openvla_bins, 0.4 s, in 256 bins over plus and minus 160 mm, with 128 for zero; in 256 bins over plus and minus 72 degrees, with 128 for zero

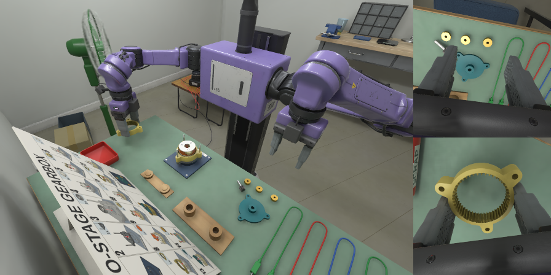R -283 -40 720, -3 77 64, 17 -63 76, 71. L 206 47 499, -3 77 64, 75 44 -49, 60. Camera 501, 3 -77 -64

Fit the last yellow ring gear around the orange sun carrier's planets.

185 129 93 128 128 128 164 128 128 128 128 128 128 162
